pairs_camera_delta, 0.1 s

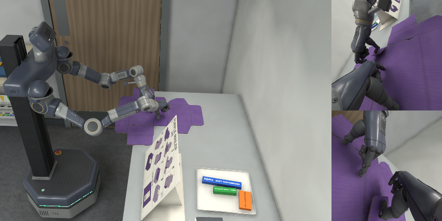R -16 23 1923, 31 69 65, 43 -71 55, 30, tips 16 16 107, 16 78 107, 6 44 74, -10 40 66, -21 39 60. L -126 -22 2011, 2 79 62, -59 -49 64, 72, tips 15 13 123, 15 -103 124, 6 -43 75, -10 -40 66, -21 -39 59. Base. Camera 2001, 4 -80 -60

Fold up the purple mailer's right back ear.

R: position x=-1 y=+9 z=+18 rotation rx=+1.5 ry=-1.6 rz=-0.3 grip=+1 thumb thumb_x=+1 thumb_y=+0 thumb_z=-1 index index_x=+0 index_y=+0 index_z=+0 middle middle_x=+0 middle_y=+0 middle_z=+0 ring ring_x=+0 ring_y=+0 ring_z=+0 little little_x=+0 little_y=+0 little_z=-1 | L: position x=-1 y=+7 z=+7 rotation rx=+0.4 ry=-0.4 rz=+0.5 grip=-15 thumb thumb_x=+2 thumb_y=-11 thumb_z=+3 index index_x=+1 index_y=+12 index_z=+3 middle middle_x=+0 middle_y=+0 middle_z=+0 little little_x=+0 little_y=+0 little_z=+0 | base forward=+0 left=+0 turn_left=+0.0
